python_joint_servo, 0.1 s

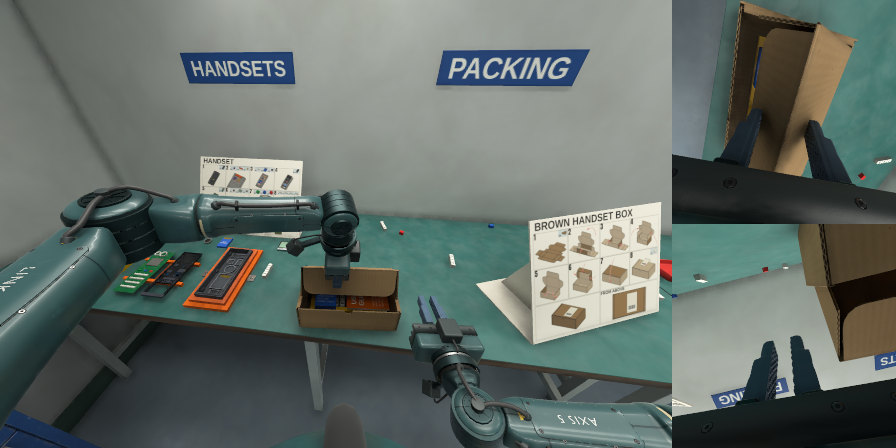R joints 42 55 -95 131 -46 -82 103, 431 -190 129, 99 -1 -12, 1 100 1, 15. L joints 90 16 -95 94 75 -83 -11, 489 10 153, 26 1 -97, 97 0 26, 45. Torso joints 366. Base. Camera 116 3 552, 82 2 -57, 3 -100 0
right.servo_j([0.727, 0.965, -1.651, 2.283, -0.799, -1.438, 1.794])
right.gripper.move(0.015)
left.servo_j([1.572, 0.282, -1.656, 1.639, 1.309, -1.440, -0.187])
left.gripper.move(0.045)
torso.move(0.366)
base.move(0.000, 0.000, 0.000)

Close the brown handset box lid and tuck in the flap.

right.servo_j([0.733, 0.969, -1.647, 2.293, -0.789, -1.439, 1.785])
left.servo_j([1.578, 0.305, -1.741, 1.778, 1.129, -1.379, -0.031])
left.gripper.move(0.044)
torso.move(0.362)
